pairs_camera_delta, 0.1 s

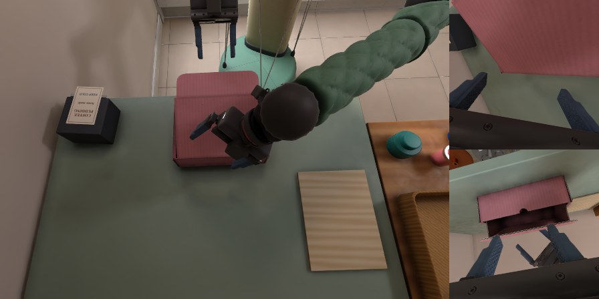R -21 -243 587, 4 97 25, 100 -4 -1, 70. L -18 1 523, -57 28 77, 75 56 34, 110. Base. Camera 624, -2 -32 -95

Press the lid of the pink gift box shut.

R: position x=+1 y=+0 z=+1 | L: position x=+0 y=+0 z=+0 | base forward=+0 left=+0 turn_left=+0.0
